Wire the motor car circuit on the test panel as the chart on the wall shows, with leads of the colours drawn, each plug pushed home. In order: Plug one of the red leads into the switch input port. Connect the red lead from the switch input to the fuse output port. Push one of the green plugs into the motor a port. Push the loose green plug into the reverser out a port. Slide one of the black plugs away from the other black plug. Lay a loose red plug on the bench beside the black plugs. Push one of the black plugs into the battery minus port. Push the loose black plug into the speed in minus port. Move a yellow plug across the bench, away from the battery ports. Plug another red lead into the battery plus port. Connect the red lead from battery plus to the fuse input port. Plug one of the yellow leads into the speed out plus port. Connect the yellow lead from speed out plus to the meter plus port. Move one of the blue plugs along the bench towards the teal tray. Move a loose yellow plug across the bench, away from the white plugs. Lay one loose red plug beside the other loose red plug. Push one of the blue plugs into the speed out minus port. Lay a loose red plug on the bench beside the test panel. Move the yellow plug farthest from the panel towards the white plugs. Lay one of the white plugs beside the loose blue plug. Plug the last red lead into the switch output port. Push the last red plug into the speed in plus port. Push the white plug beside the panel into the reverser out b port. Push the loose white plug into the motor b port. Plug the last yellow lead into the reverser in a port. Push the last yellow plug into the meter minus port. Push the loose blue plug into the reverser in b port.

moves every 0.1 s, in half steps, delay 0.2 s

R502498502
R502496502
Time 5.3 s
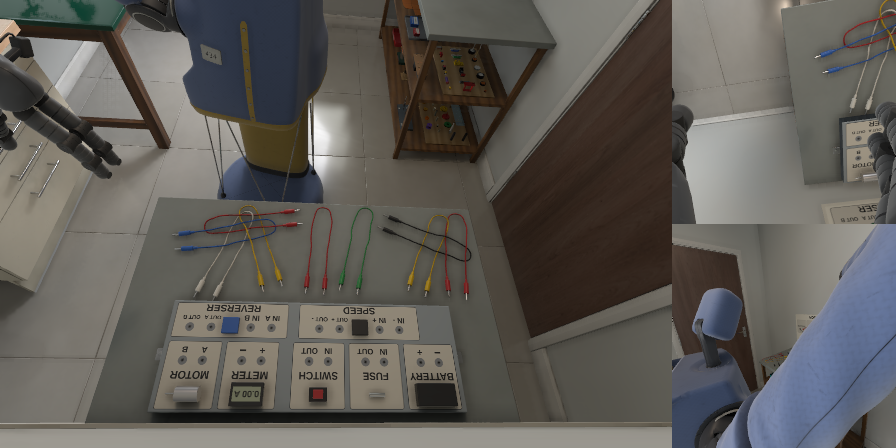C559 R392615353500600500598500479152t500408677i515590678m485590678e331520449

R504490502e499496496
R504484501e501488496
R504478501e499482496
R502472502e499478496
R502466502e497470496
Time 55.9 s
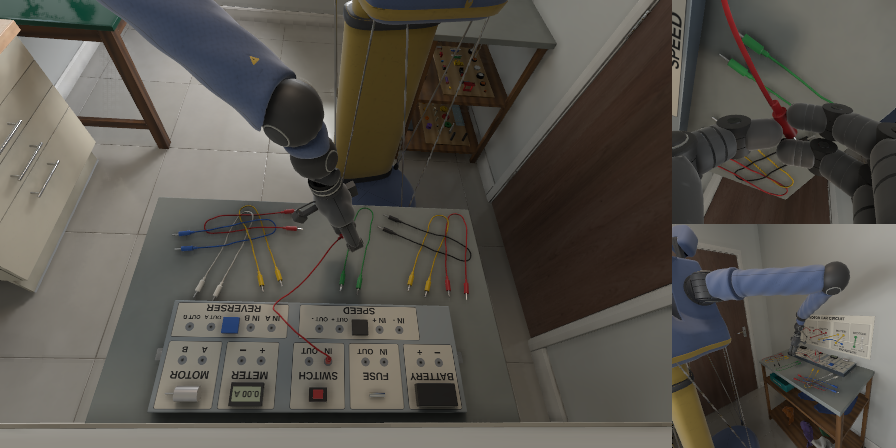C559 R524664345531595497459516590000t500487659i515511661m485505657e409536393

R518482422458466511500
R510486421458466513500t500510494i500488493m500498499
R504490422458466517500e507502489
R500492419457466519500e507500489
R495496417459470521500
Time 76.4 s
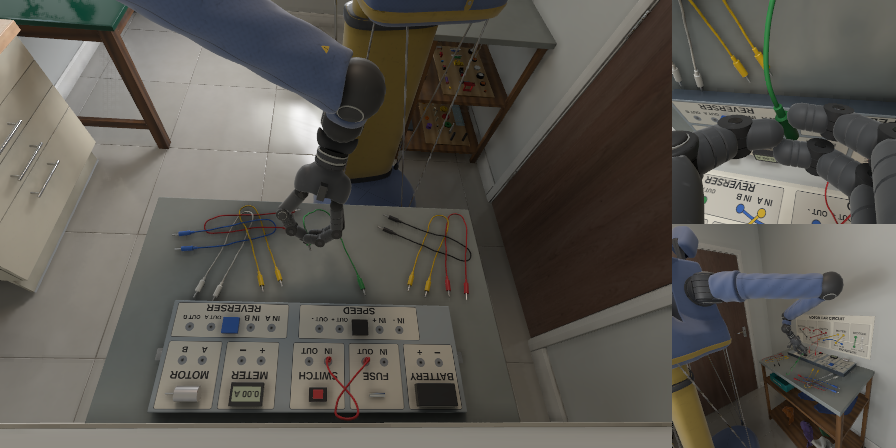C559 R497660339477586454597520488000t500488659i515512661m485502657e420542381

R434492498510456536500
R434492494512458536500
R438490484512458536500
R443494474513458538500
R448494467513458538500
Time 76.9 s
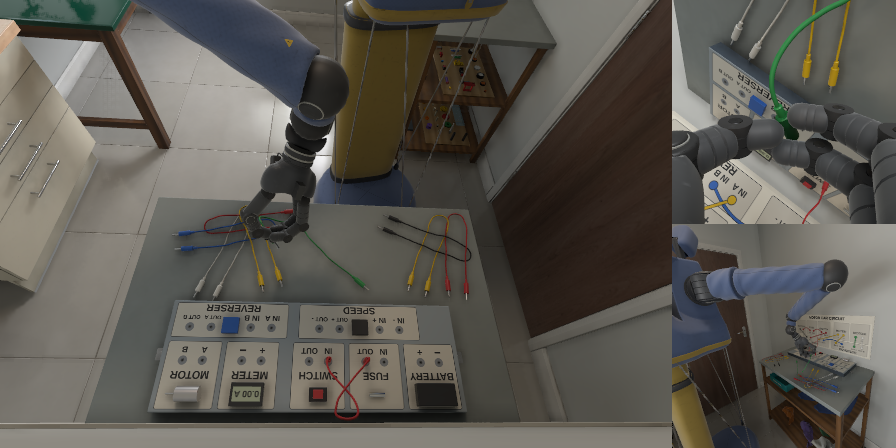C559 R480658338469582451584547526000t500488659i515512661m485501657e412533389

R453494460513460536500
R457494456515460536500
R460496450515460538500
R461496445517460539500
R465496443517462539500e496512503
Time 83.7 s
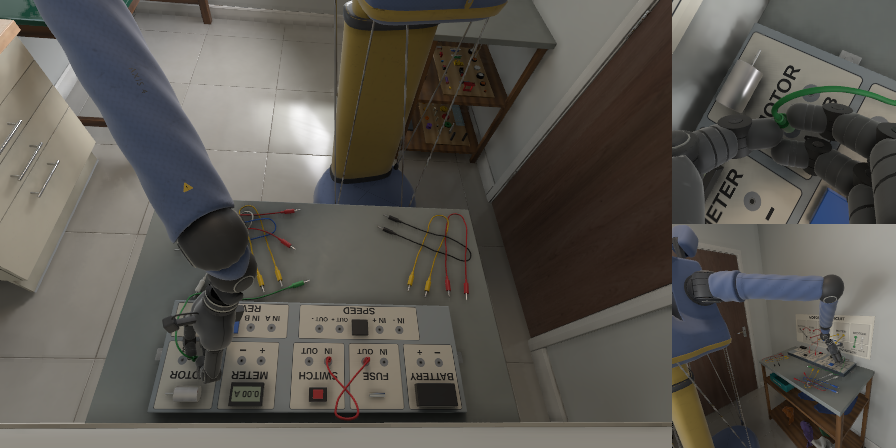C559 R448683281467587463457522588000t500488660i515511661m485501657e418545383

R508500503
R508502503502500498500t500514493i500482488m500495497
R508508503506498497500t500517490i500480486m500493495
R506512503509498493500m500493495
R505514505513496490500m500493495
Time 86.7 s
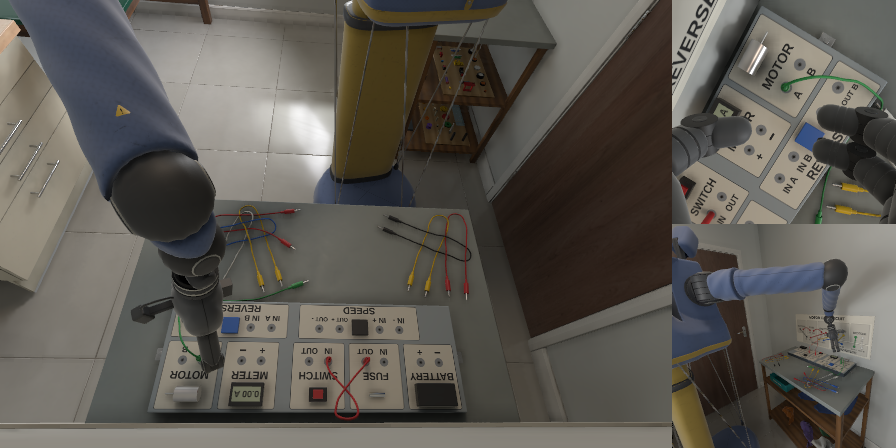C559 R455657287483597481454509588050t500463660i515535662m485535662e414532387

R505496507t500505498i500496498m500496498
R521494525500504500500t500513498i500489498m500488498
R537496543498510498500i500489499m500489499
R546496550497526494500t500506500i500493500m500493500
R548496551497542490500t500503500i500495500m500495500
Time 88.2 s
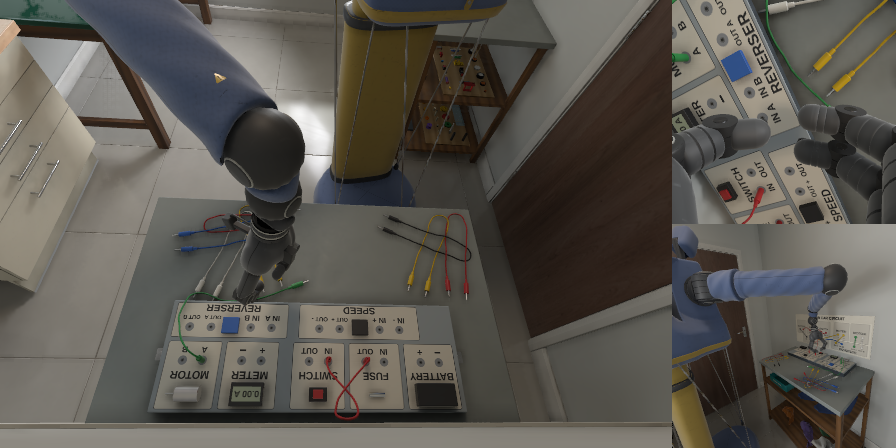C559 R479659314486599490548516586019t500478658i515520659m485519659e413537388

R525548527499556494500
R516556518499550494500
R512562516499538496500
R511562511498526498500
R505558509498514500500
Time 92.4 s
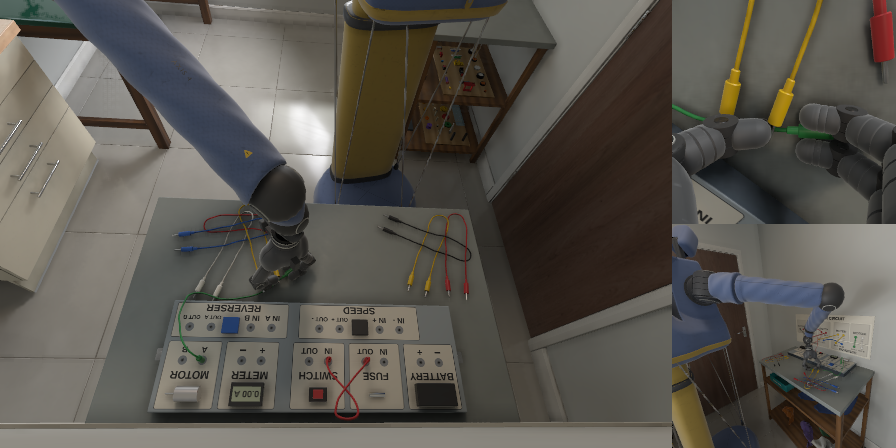C559 R484696330490599493580512559020t500478658i515521661m485521661e415554388

R502450502
R500434502500500500500e487470508
R502424502e487466508
R502426502e489472509
R502454502
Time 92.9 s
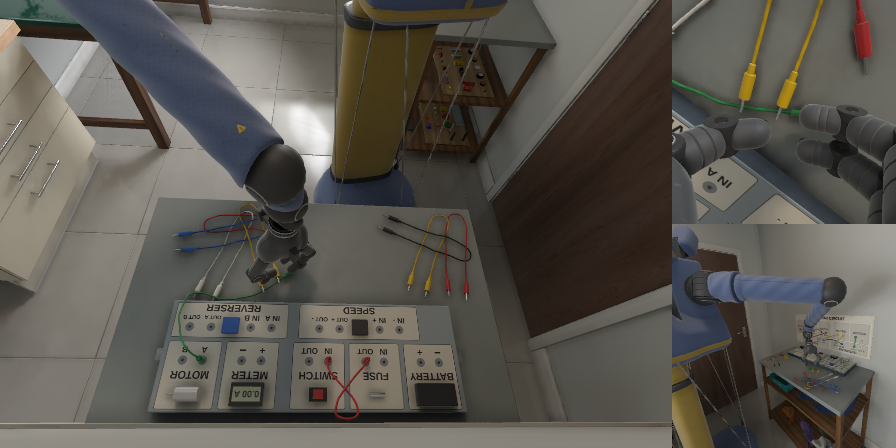C559 R484683330491599493579512560020t500478658i515521660m485521660e412549390

R502482500
hold
hold
R501506504502490496500
R501516508507480491500
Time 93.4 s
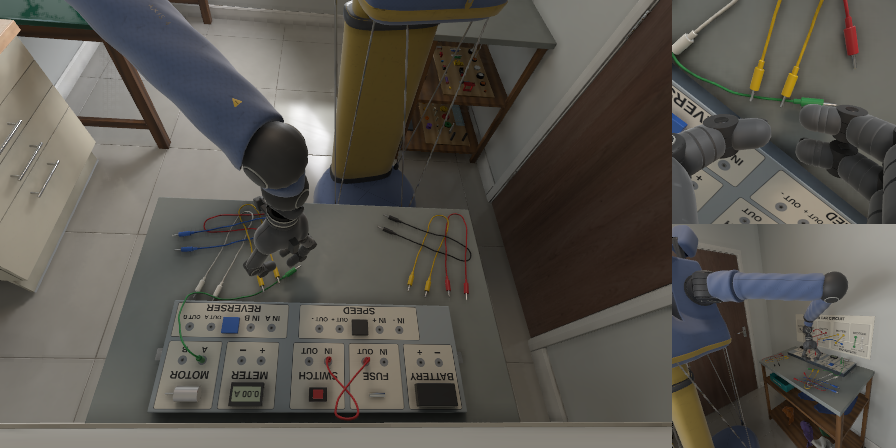C559 R484675330491599493579512560020t500478658i515521660m485521660e411544391

R499518508510470487500
R499516506510460483500
R499514506509454479500
R499514504509454477500
R499514504507452475500e490502513
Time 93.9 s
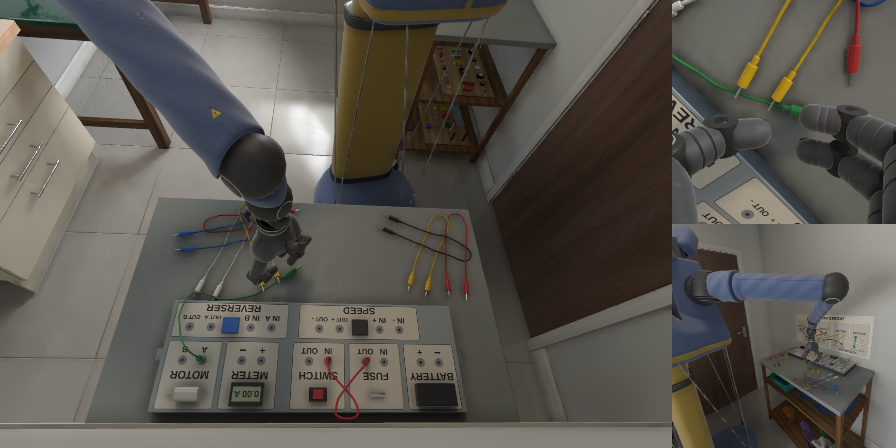C559 R484680331503600500561498579020t500478658i515521660m485521660e409546394

R499514504505452474500e493498509
R498514504503454474500
R498514504501458474500
R500512502499462476500
R500512502499468480500
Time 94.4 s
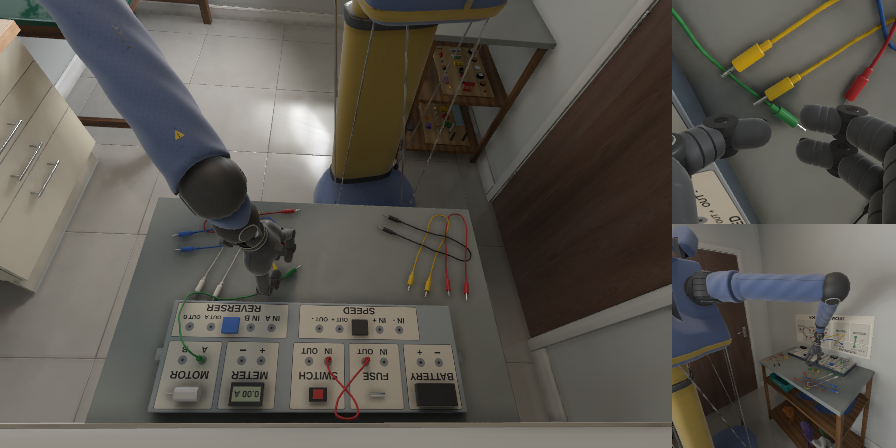C559 R484685332523597512518484597020t500478658i515521660m485521660e406546397

R500518502498478484500
R500520502499486490500
R502512502
hold
hold
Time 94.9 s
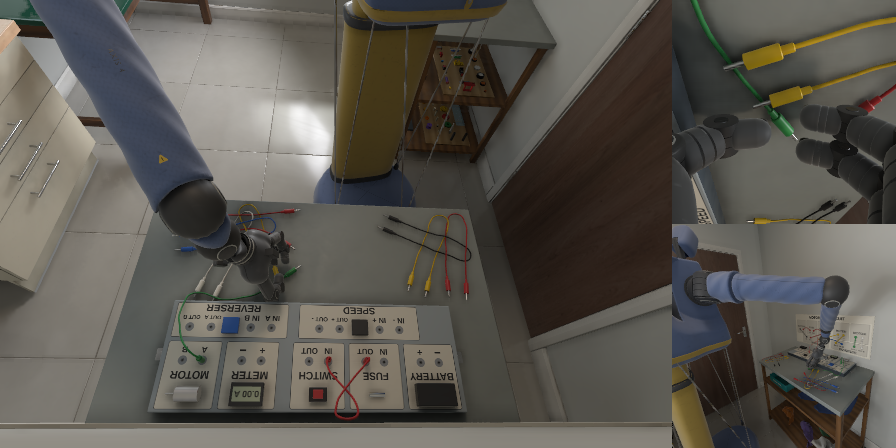C559 R484690332534592518492484598020t500478658i515521660m485521660e407549396

hold
R504498502
R508500503
R510502503
R510504503500498500500
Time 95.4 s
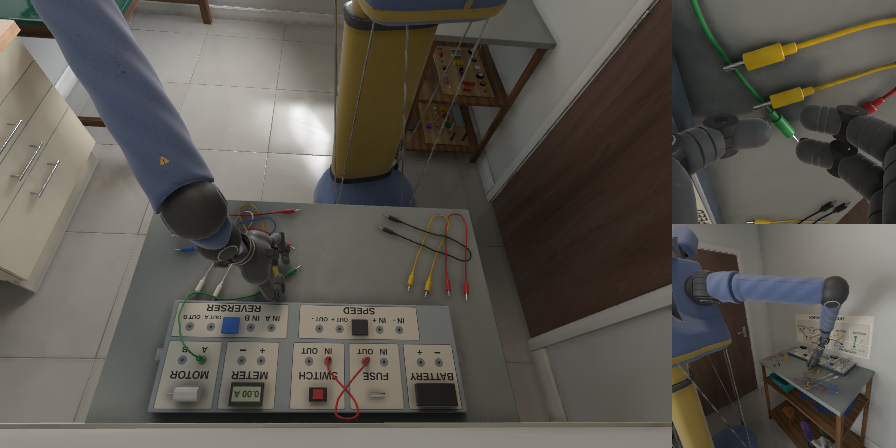C559 R484690332534592518493484598020t500478658i515521660m485521660e407549396

R510502503
R512502504
R512502504
R512502504498498500500
R512502504
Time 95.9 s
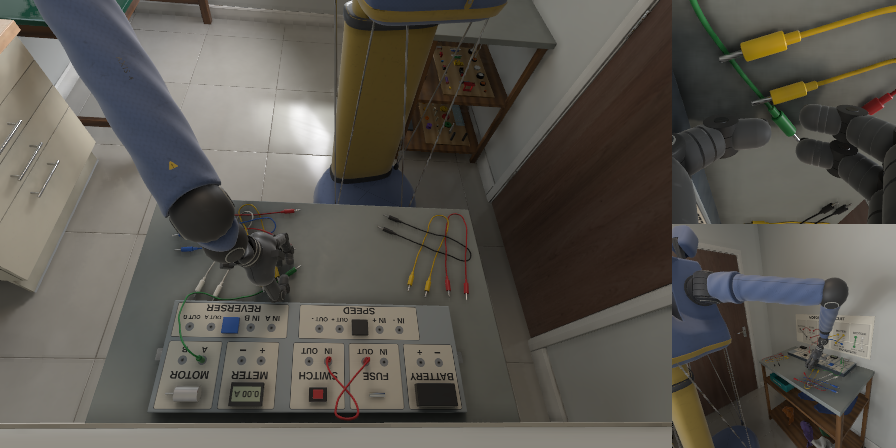C559 R487692333534592518492484598020t500478658i515521660m485521660e409550395

R512502504
R510502503
R510504503
R508506503
R506508503
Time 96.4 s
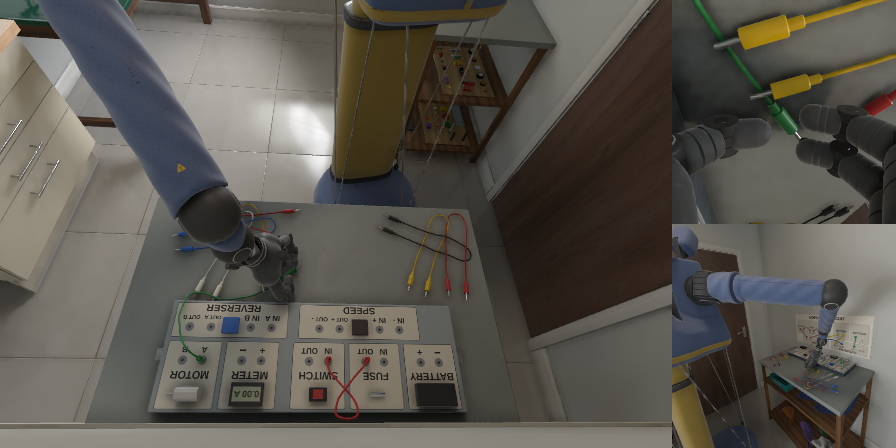C559 R490693333534592518491484598020t500478658i515521660m485521660e410551394

R506508503
R506506503
R506506503
R500496502t500499501
hold
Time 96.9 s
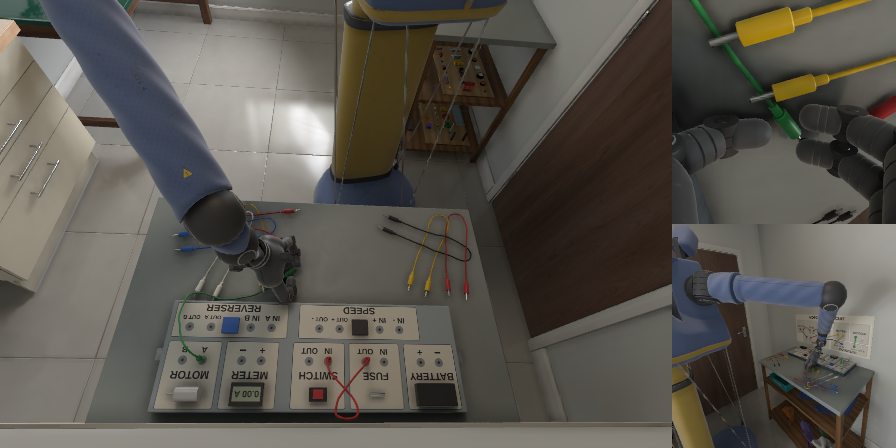C559 R491696333534592517491485598020t500479658i515521659m485521660e411553393

hold
hold
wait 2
Rt500504500i500496500m500495500
R501498504
Rt500504500i500495500m500495500
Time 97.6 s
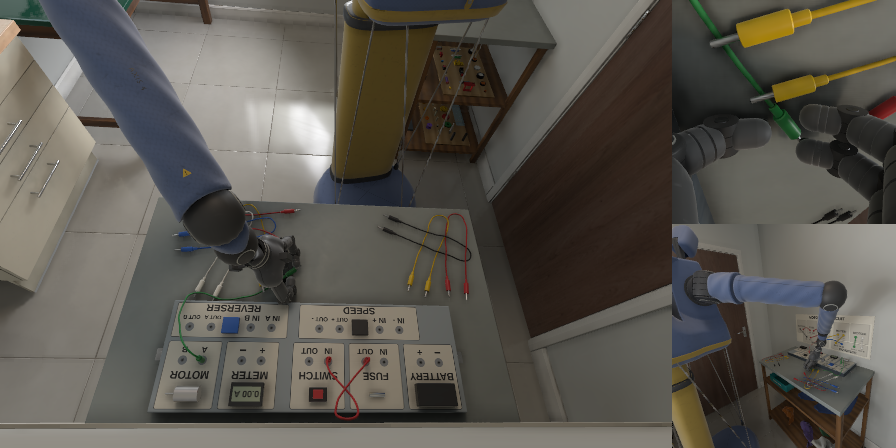C559 R491696333534592518491485598020t500479658i515521660m485521660e410553393

R502498502t500503500i500496500m500495500
Rt500503500i500496500m500495500
Rt500503500i500496501m500495500
Rt500504500i500496501m500495500
Rt500504500i500496501m500495500
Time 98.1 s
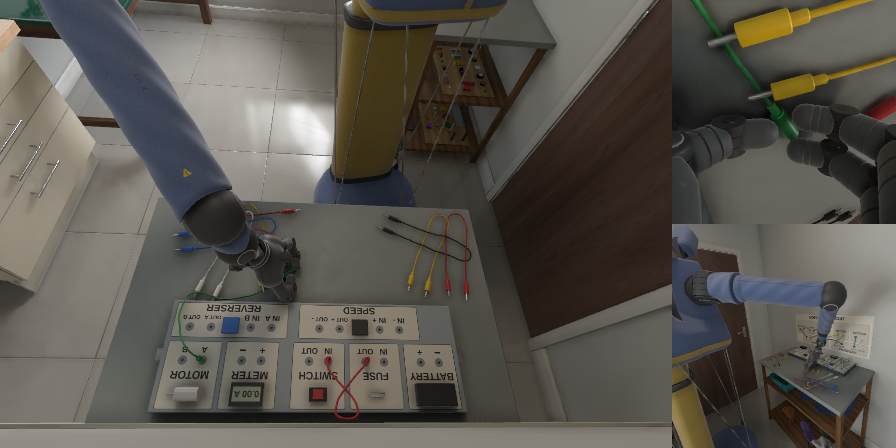C559 R491696333534592518491484598007t500484658i515515659m485513660e411553393

Rt500504500i500495500m500496500
Rt500501498i500498499m500499499
Rt500504496i500495497m500497497
Rt500508494i500492496m500495496
Rt500507495
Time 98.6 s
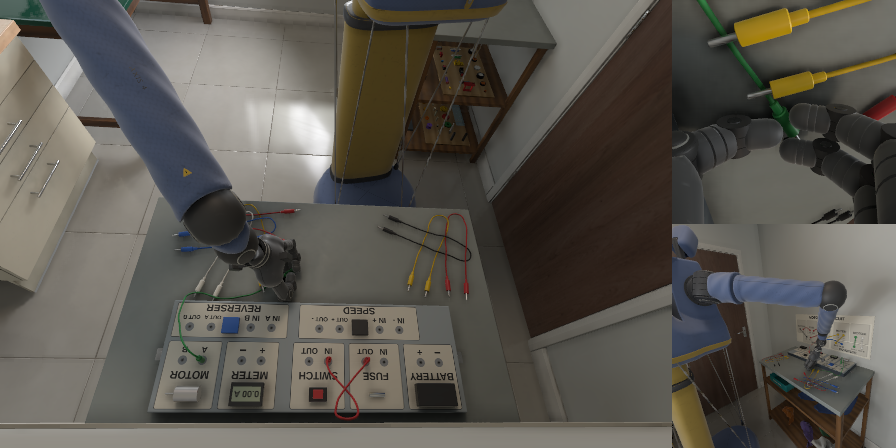C559 R491695333533593518491484598000t500487659i515513660m485507660e411553393

Rt500508496i500491497
R502496502i500491496m500497499
R500488502
R500480500i500491496m500498500
R498470498t500504498i500493497m500501501
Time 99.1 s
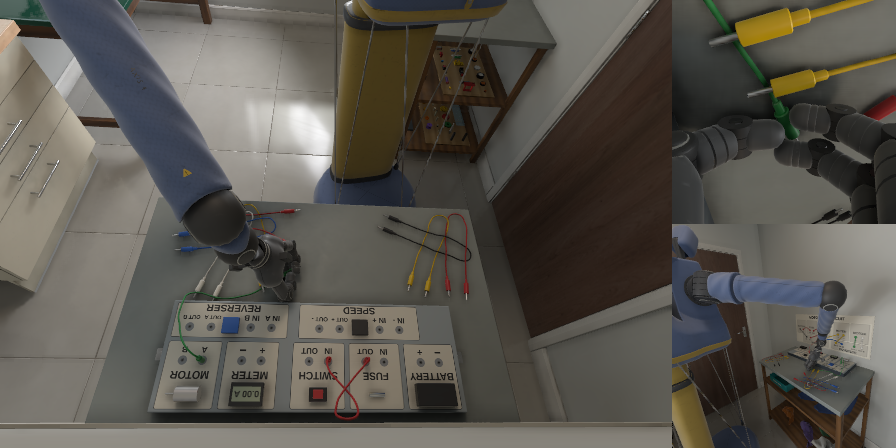C559 R491695333534592518491484598000t500489658i515513660m485503656e411553393

R498462500t500502499i500494498m500502502
R498456500t500503498
R498462500t500504497i500494497m500500501
R500480500t500505497i500493497m500499500
Rm500499499
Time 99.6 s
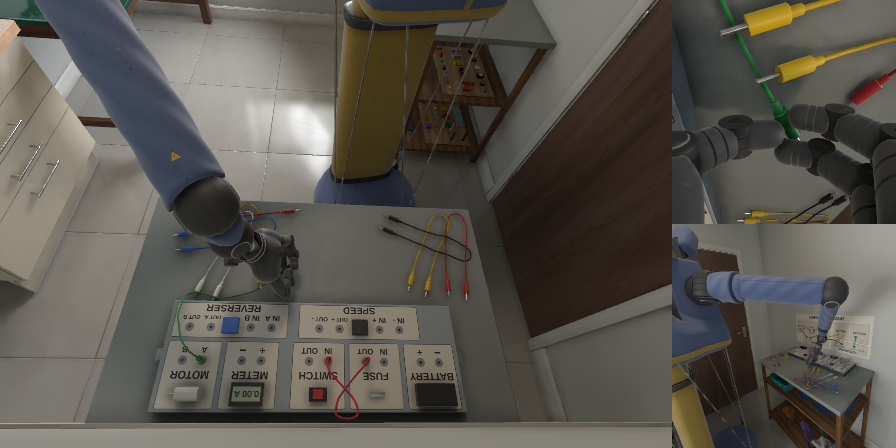C559 R490687332534593517491485598000t500489658i515512660m485503658e408550395

Rt500506497i500492496m500498499
hold
hold
hold
Rt500505498i500493497m500500501
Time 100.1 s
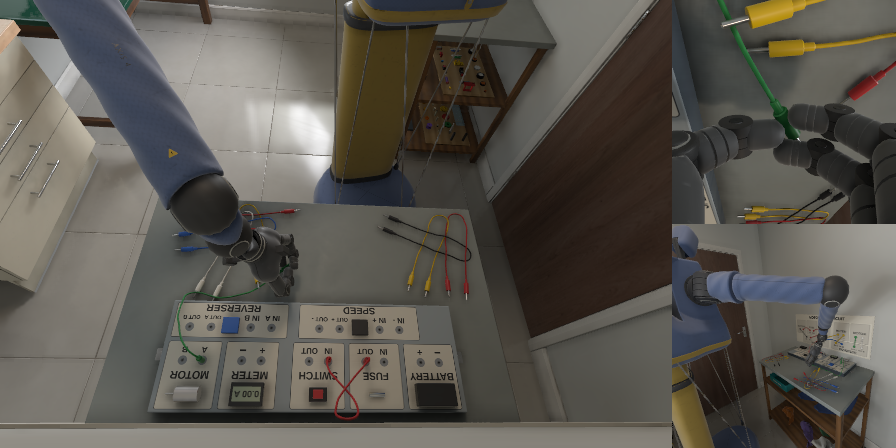C559 R490686332534592518491484598000t500489659i515512660m485503657e408549396

Rt500504498i500494497m500501501
R500494502i500493497
R498476500502506500500t500505497i500492496m500499500
R498454498504514501500t500506496m500498499
R497446496508528501500i500491495
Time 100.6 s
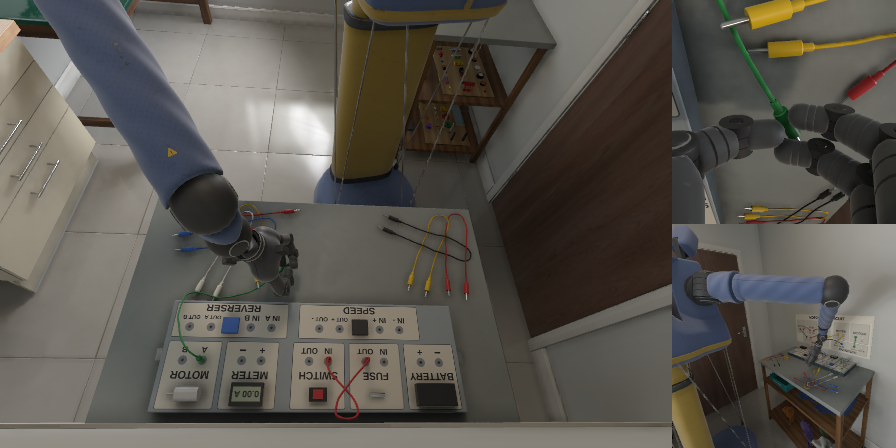C559 R489685332534592518491484598000t500489659i515512661m485503658e408549396

R497448496514542502500
R495452495518552502500t500507496e486488518
R495454495518556500500i500490495m500498499
R493458493518556500500t500509495i500489494m500497498
R489462491520554501500
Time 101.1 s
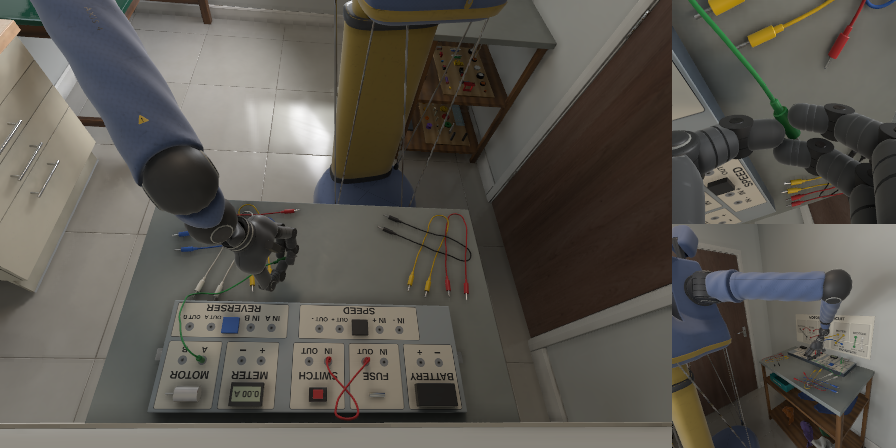C559 R488673331538591516522475594000t500489659i515512661m485502658e403545401

R487464488520554499500i500489494m500496498
R486468486521556497500
R484472484523554497500
R480476481525554497500
R480482479525554497500e495500507
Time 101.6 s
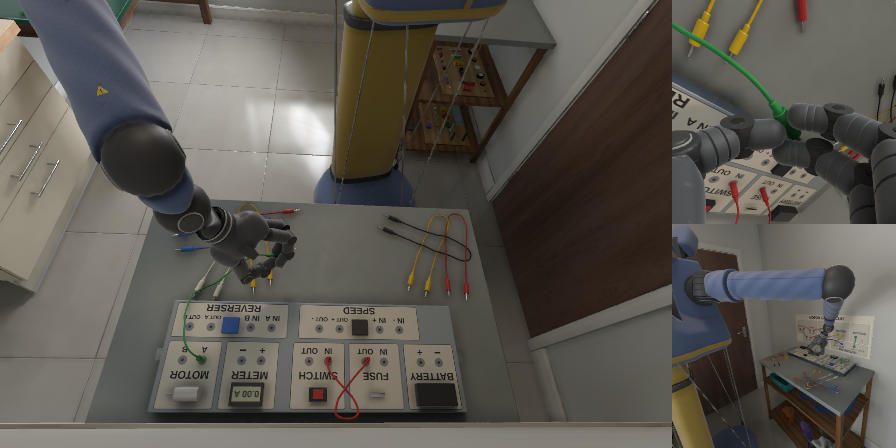C559 R484663326546588510569457559000t500490659i515512660m485502657e398544409

R481486477525554497500e497496506
R479486477525552497500e498502504
R477488479525552495500
R479492479525552495500
R477492477527552493500
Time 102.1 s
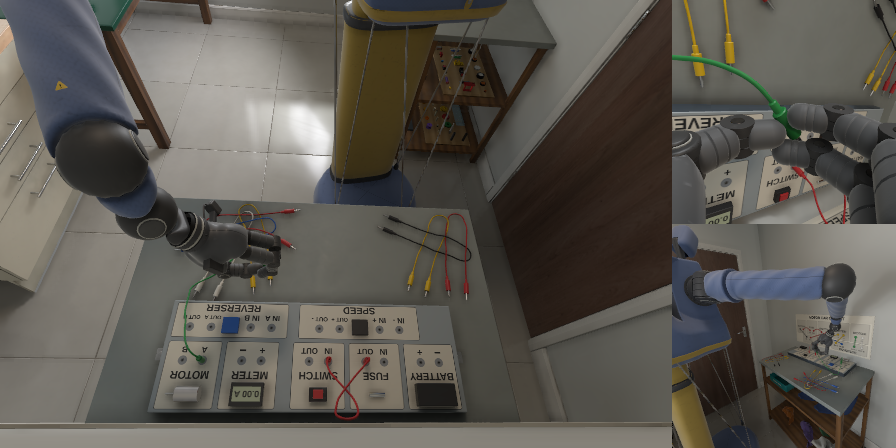C559 R478659320553585506584447507000t500490659i515512660m485502657e396543411

R479494479527550493500
R479496479529550494500
R479496477529550492500
R479498477529550492500
R477498477529550492500
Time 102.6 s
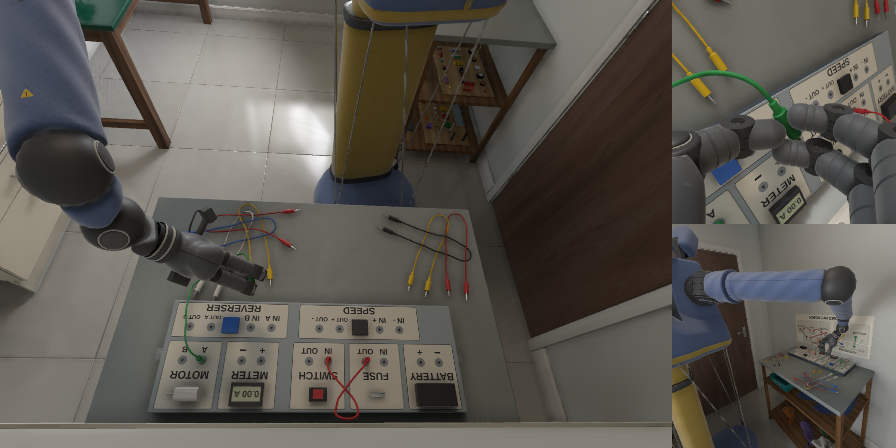C559 R472658313560580501571448452000t500490659i515512660m485502657e395546413

R477498477531548492500
R475498477532548490500e506508489
R477498475532548490500
R475498475534548490500
R475502475534546488500
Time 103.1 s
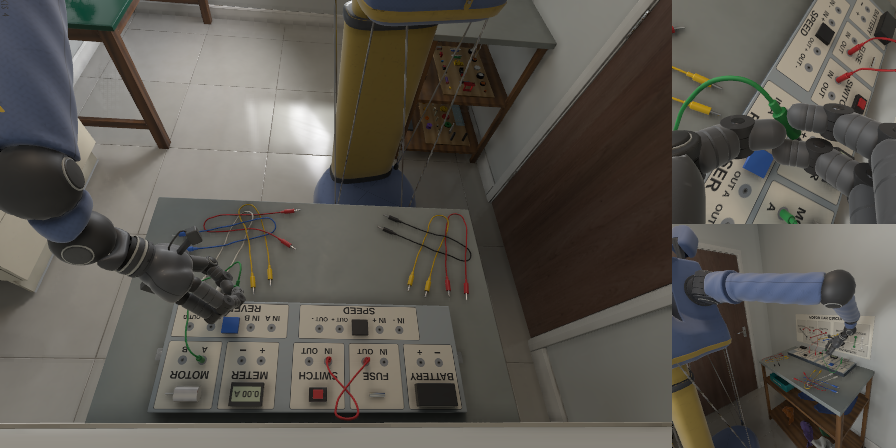C559 R466658306565576496539463416000t500490659i515512660m485502657e396548414

R475502475534546488500
R474502470534544488500
R474508470534542486500
R473514472534540486500
R477528477527532491500
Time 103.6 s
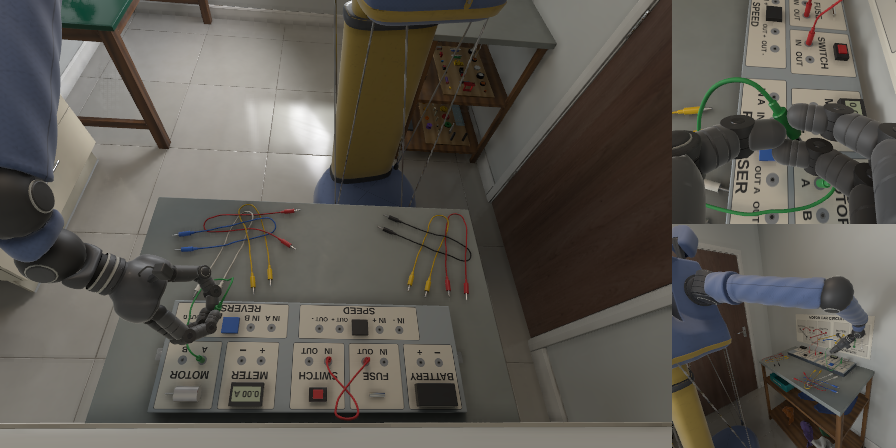C559 R458659298570571491495493400000t500490659i515512660m485502657e397553411

R482542482517522494500
R489546489506512497500
R494546497502504500500t500506497i500490495m500499500
R500528502t500505497
Rt500507496i500492497
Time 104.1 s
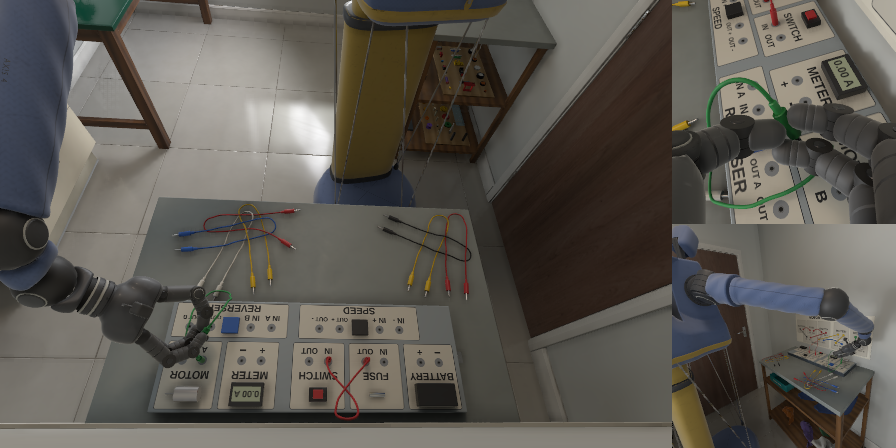C559 R452670291574567488470516406000t500490659i515512660m485502657e403561406

hold
hold
hold
R505510521501500504500
R507522541501500508500
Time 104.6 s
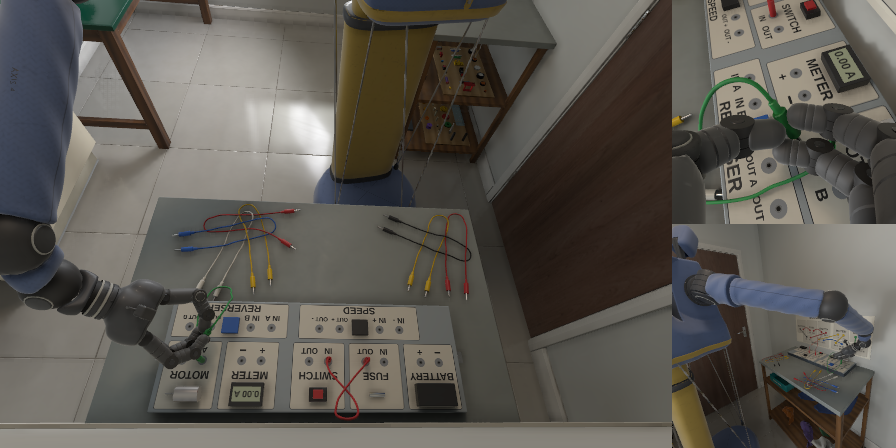C559 R452673291573567488470516406000t500490659i515511661m485502658e404563405

R508524547501500508500t500506496e485496522
R506526545501500508500t500507495i500492496m500498499
R504526529
R504526517
R501514506
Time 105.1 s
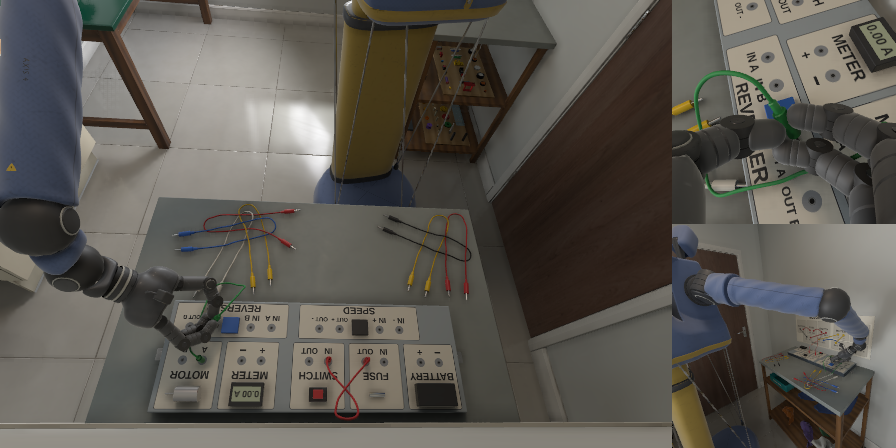C559 R453680300569572489469515406000t500490659i515511661m485502658e400561411

hold
R502496502
hold
hold
R499500504
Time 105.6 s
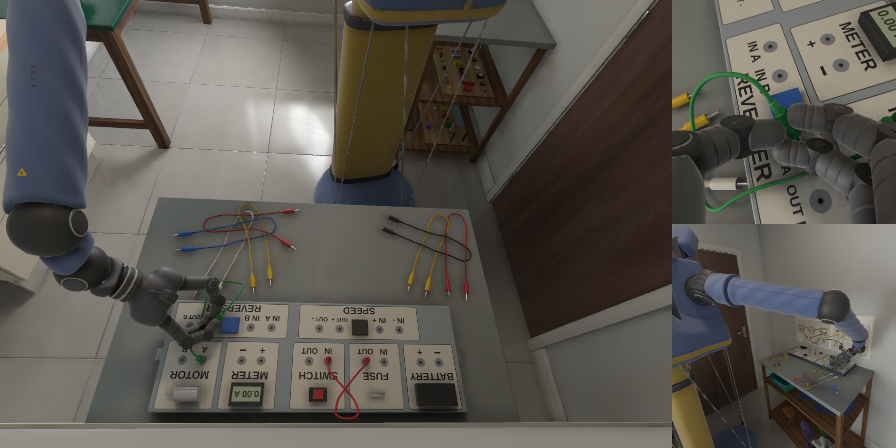C559 R453683301569572489469515406000t500490659i515511661m485502658e400563411

R499504504
R502504502
R502502502
R504502502
R504502502
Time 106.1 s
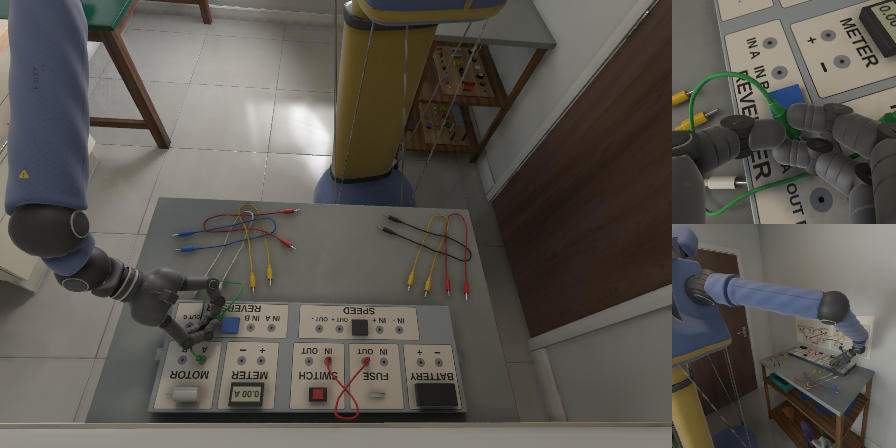C559 R453684301569572489469515406000t500490659i515511661m485502658e400563411

R504502502
R503502504
R503504504t500508495
R504504502t500507495
R502496502t500506497i500493497m500500501
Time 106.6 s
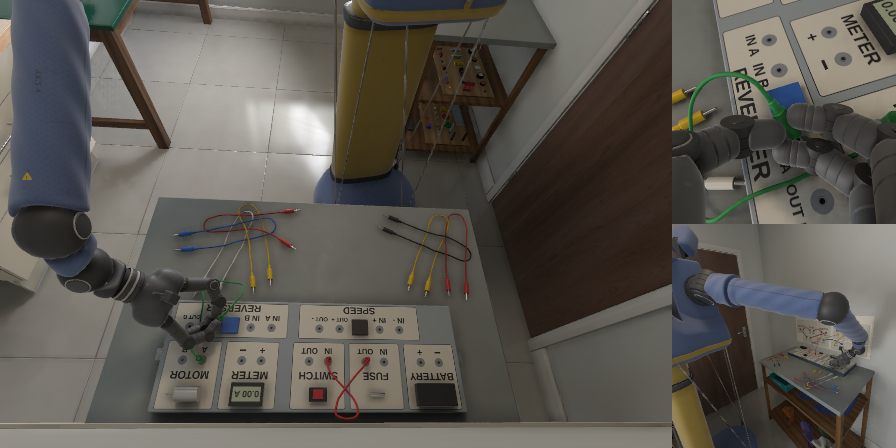C559 R453686301569572488469515406000t500490659i515511661m485502658e400564411

Rt500504498i500495498m500501502
R502496502m500501501
Rt500504497
hold
hold
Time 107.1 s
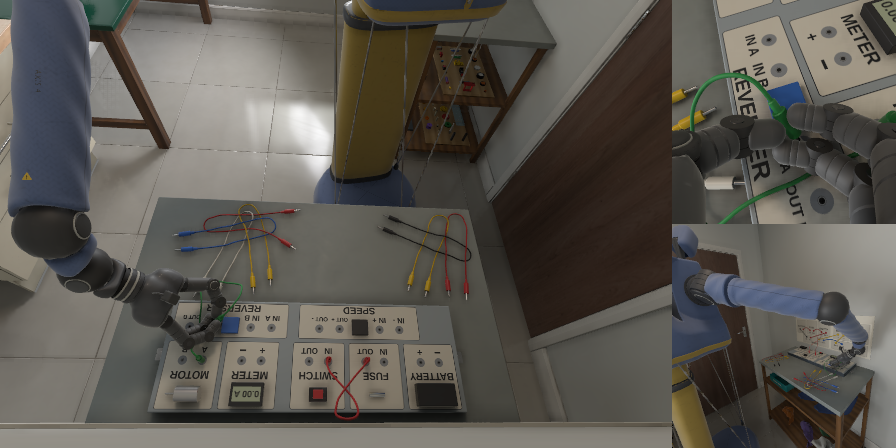C559 R453685301569572488469515406000t500490659i515512661m485502658e400564411

Rt500505497i500494497
R503500504m500499500
R503504504500502502500t500506496i500493497
R502502502503504506500
R498498502507506509500t500504497i500495497m500501501
R496498499509508509500
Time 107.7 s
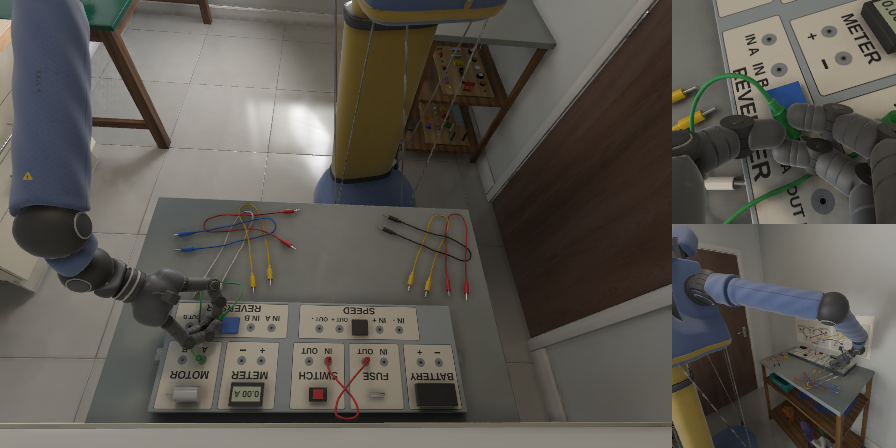C559 R453686301568572488468514406000t500489659i515511661m485502658e400564411

R494498499509510511500
R492500499508510513500
R490498501509508511500t500505497i500494497m500499500
R488498500509508511500t500506497
R488500500509508511500
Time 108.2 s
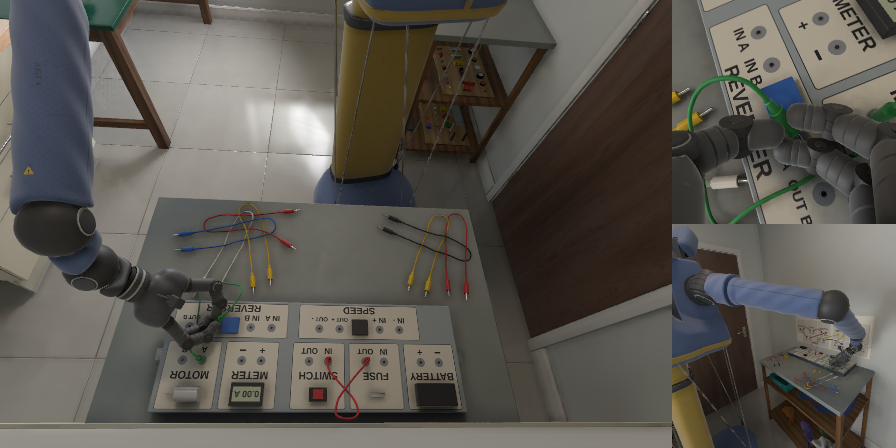C559 R453686301560579489460517410000t500489659i515511661m485503658e400563411

R488500498508508513500
R488500498508510513500t500507496i500493496m500498499
R488500500508510513500
R486500502509508511500t500508495i500492495
hold
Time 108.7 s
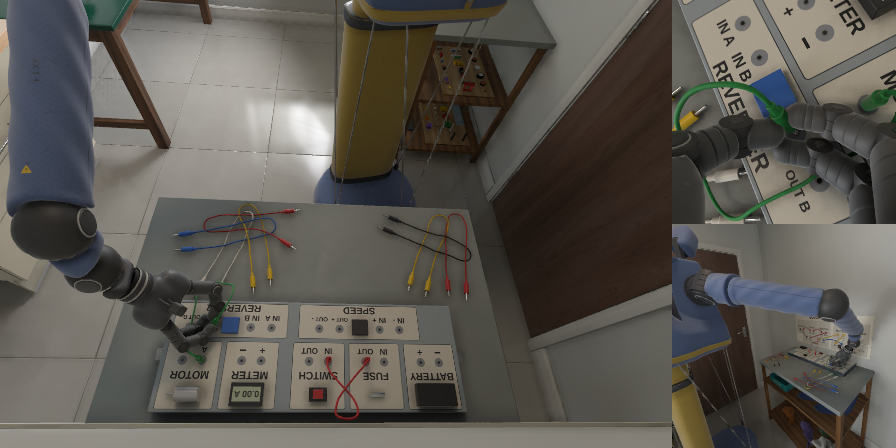C559 R451685300552585490453519414000t500489659i515511661m485502658e401561409

Rt500510494i500490495m500498498
R495502505502502502500
hold
Rt500511493i500489494m500497498
hold
